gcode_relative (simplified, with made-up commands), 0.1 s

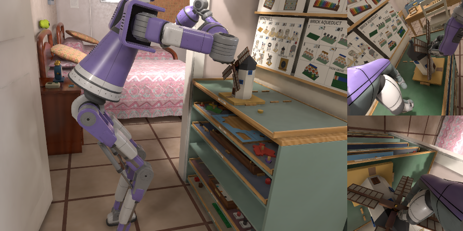R 538 -52 1017, 91 -24 -33, -1 80 -59, 2, tips 16 36 124, 16 60 125, 7 45 63, -10 43 55. L 530 157 1084, 0 0 -100, -71 71 0, 16, tips 15 -25 124, 15 -69 126, 6 -43 74, -10 -40 66. Base. Camera -168 -1327 1235, 29 89 -35, 96 -29 5

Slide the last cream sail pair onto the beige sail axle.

T1 G91 G1 X1.1 Y0.0 Z0.0 A0.0 B0.0 C0.2 S0.0
T2 G91 G1 X0.0 Y0.0 Z0.0 A0.0 B0.0 C0.0 S15.8
